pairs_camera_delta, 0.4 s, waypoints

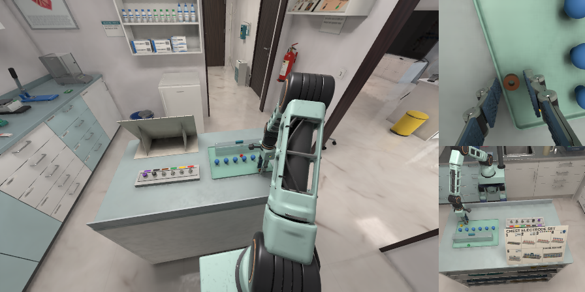R 246 133 864, 0 74 67, -16 -66 73, 37. Base. Camera 1572, 0 -73 -68

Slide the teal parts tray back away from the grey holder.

position x=+0 y=+1 z=+0 grip=-21 | base forward=+0 left=+0 turn_left=+0.0
